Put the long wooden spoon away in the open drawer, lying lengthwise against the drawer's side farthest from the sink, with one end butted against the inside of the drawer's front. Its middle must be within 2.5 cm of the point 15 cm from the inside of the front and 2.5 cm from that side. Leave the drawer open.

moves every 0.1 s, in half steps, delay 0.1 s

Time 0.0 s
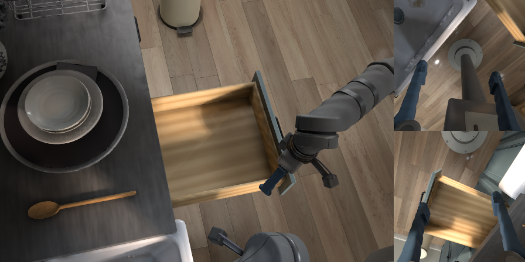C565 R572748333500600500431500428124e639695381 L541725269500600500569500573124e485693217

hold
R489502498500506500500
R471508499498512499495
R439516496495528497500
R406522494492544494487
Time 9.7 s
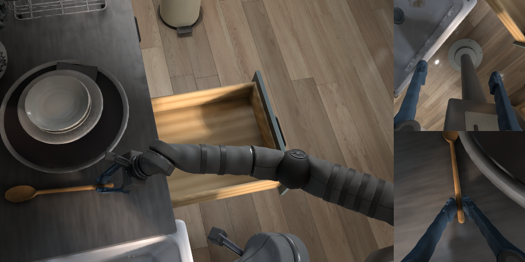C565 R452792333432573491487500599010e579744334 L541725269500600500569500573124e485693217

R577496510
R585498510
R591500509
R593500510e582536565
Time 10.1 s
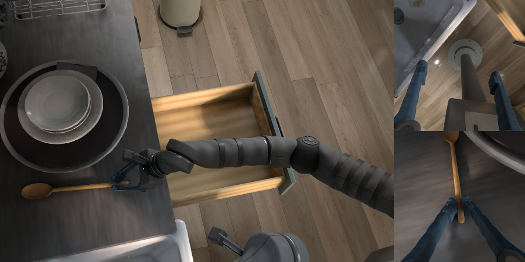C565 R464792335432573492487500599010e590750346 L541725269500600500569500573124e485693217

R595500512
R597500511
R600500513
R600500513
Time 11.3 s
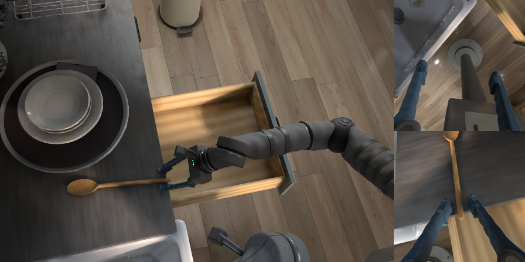C565 R495792339432573491487500599033e619758365 L541725269500600500569500573124e485693217

R432496492503500477500
R409496489505500470500
R396498486506500466500
R396500486506500466500
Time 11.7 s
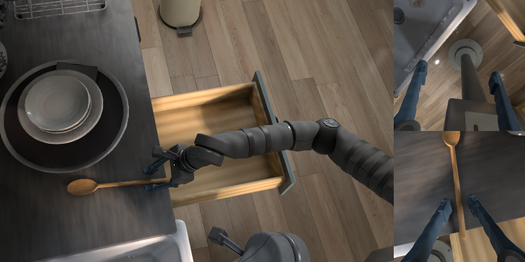C565 R483791338442581492487501599033e605751361 L541725269500600500569500573124e485693217

R412502486505502470500
R434502489505502476500
R459502493
hold
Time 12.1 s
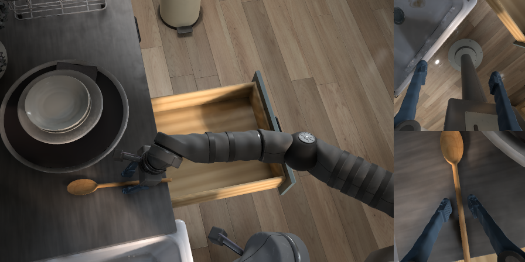C565 R469792336457590493487501599033e583737344 L541725269500600500569500573124e485693217

hold
R498500500
hold
hold
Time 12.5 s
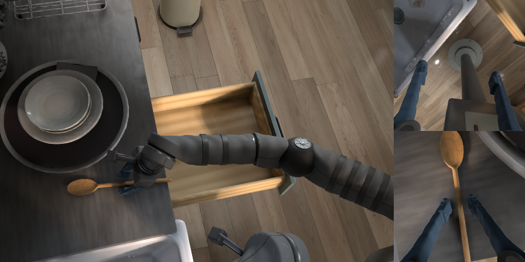C565 R468792335458591494487500599033e579734339 L541725269500600500569500573124e485693217

R500508502
R500514502500502500466
R500514502
hold
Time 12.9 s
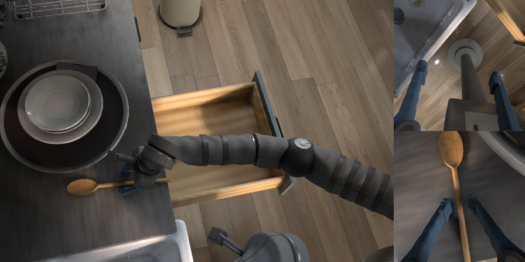C565 R468793336458591495487500599033e579735339 L541725269500600500569500573124e485693217

hold
hold
hold
R500504502
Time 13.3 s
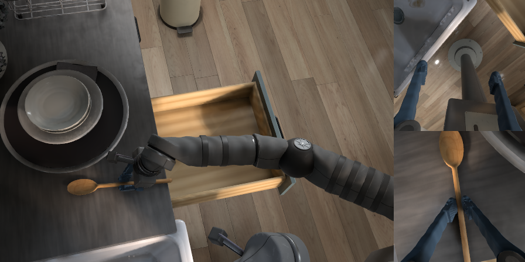C565 R468793335458591495488500599009e579735339 L541725269500600500569500573124e485693217

R500498502
R500488502
R500470502
R500454500
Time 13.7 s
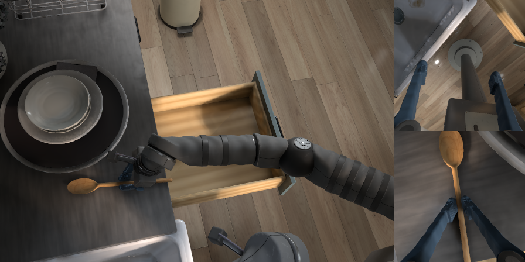C565 R468792336458591495488500599009e579735339 L541725269500600500569500573124e485693217

R500452500
R500458500
R500472498
hold
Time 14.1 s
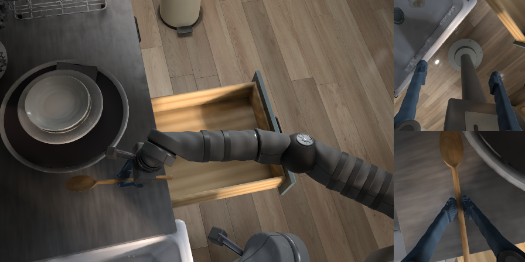C565 R468785336458591495488500599009e579731340 L541725269500600500569500573124e485693217

hold
hold
R500500500
hold
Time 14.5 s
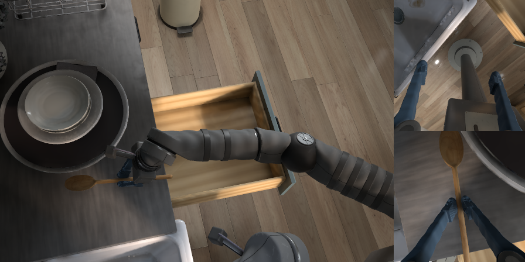C565 R468784336458591495488500599009e579730340 L541725269500600500569500573124e485693217

R506500509
R520500522502500500500
R540500548504498501500
R564500575504498501500e562522577
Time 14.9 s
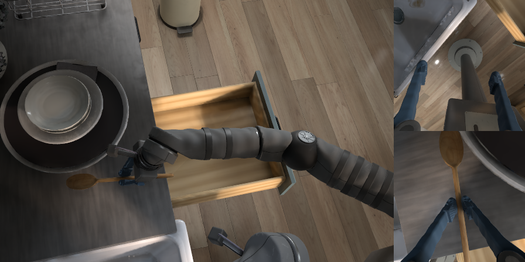C565 R469784337458591496488499599009e580730342 L541725269500600500569500573124e485693217

R583500597506496501500
R592500609506496501500
R597502612508496500500
R600502614510496500500
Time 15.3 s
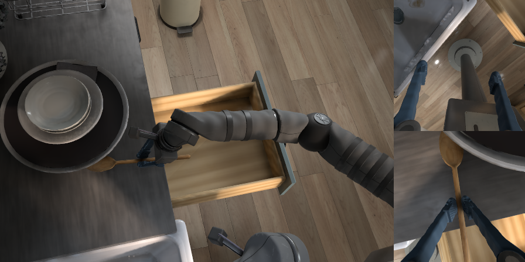C565 R482784353457590498486495599009e591734356 L541725269500600500569500573124e485693217

R600500614510496500500
R600500616510496500500
R600500614511496502500e601506558
R598500616511496502500e601506552
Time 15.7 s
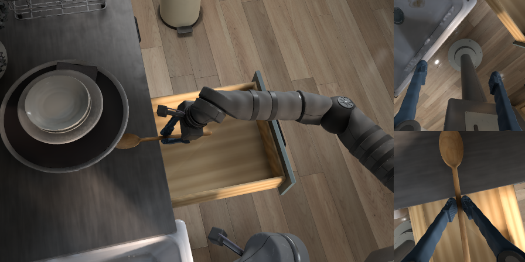C565 R499784372456590503484489598009e608734369 L541725269500600500569500573124e485693217

R598500616511496502500e600504546
R598498616511496502500e598500540
R598502614513494501500
R597508612511494502500
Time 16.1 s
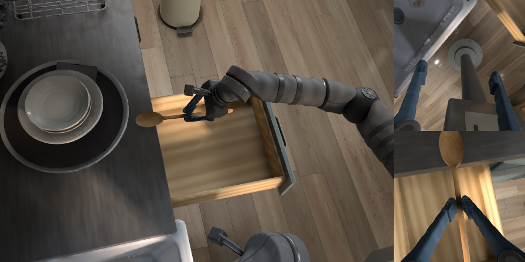C565 R515784391455589507482483597009e625735377 L541725269500600500569500573124e485693217

R592528607511496502500
R583554597511496502500
R566586578511496502500
R548612554
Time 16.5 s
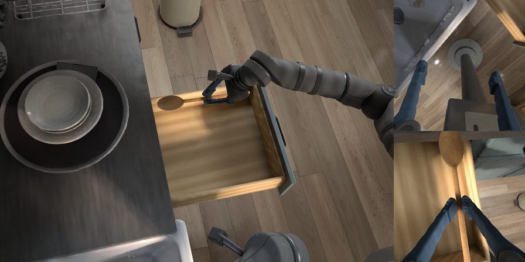C565 R529789408454588511479477595009e639736381 L541725269500600500569500573124e485693217

R531628534506498501500
R517634519504498501500
R512632514
R510624516502498501500
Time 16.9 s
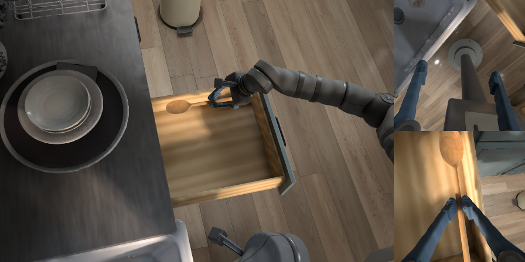C565 R534810413454588513477474594009e644745379 L541725269500600500569500573124e485693217

R513610519
R514592523
R514570525
R513550528
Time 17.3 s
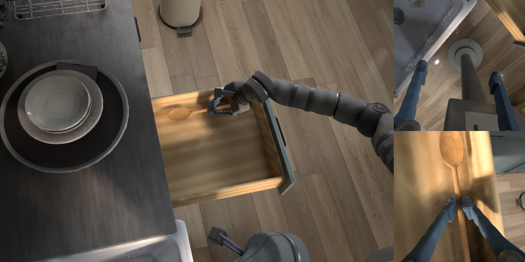C565 R536827417453587513477473594009e642753376 L541725269500600500569500573124e485693217

R512532524
R511516520
R507506513
hold
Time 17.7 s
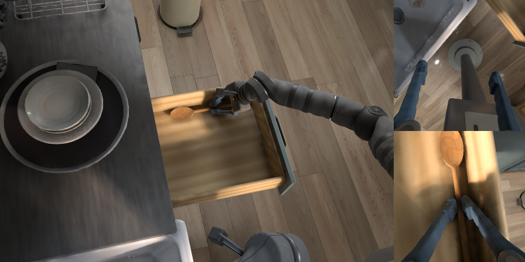C565 R538833420453587513477473594009e641756374 L541725269500600500569500573124e485693217

hold
hold
R500502500500500500512
hold
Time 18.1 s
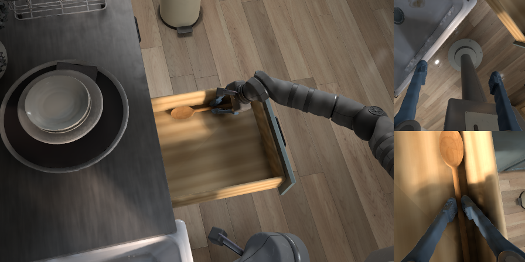C565 R539833421453587514477473594009e641756374 L541725269500600500569500573124e485693217

hold
hold
R501502498
R501494498
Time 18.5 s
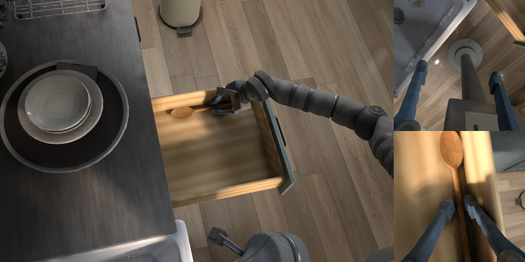C565 R539832421453587514477473594021e641755374 L541725269500600500569500573124e485693217

R502476493
R502454491
R503432487
R504420481
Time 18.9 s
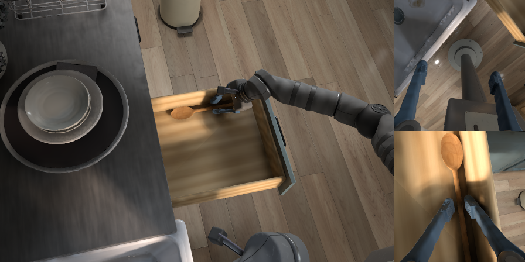C565 R539828420453587514477473593021e643754375 L541725269500600500569500573124e485693217

R507410478498500500516
R506404474
R507400471498500499540
R507396469500500498540e525460517
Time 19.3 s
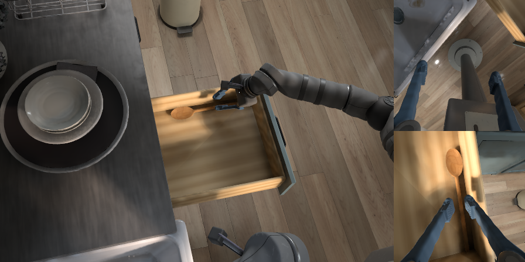C565 R540813416453587514477473594024e648748378 L541725269500600500569500573124e485693217

R507392469500498498540
R507390469500498500540
R507398471498500500540
R506418476498500500540
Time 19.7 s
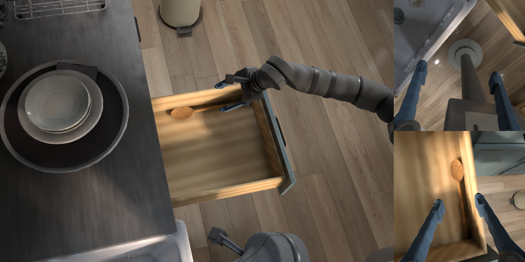C565 R541795412453587514477473593062e652741381 L541725269500600500569500573124e485693217

R504444483498500499540
R502468491500500498533
hold
hold
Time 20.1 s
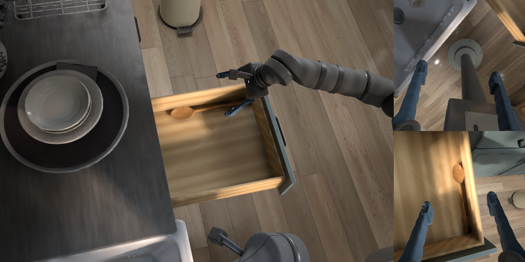C565 R542786409453587514477473594120e654736382 L541725269500600500569500573124e485693217

hold
hold
hold
hold
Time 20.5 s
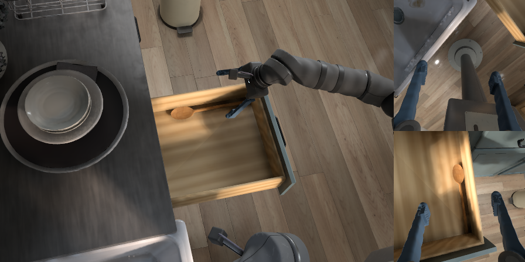C565 R542786409454587514477473594123e653736382 L541725269500600500569500573124e485693217

hold
hold
hold
hold
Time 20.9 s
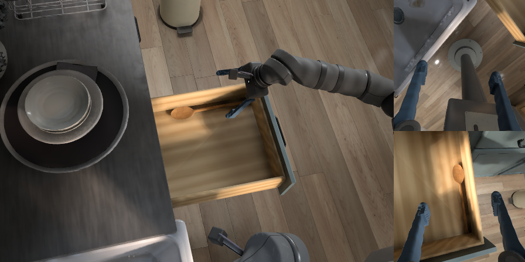C565 R542786409453587514477473594123e653736383 L541725269500600500569500573124e485693217

hold
hold
hold
hold
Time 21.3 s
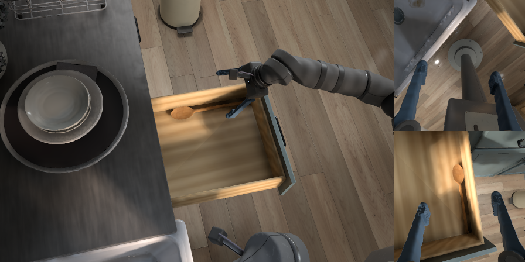C565 R542786409453587514477473594123e653736383 L541725269500600500569500573124e485693217

hold
hold
hold
hold
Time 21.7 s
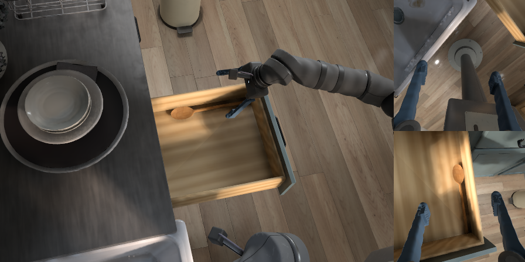C565 R542786409453587514477473594123e653736383 L541725269500600500569500573124e485693217

done
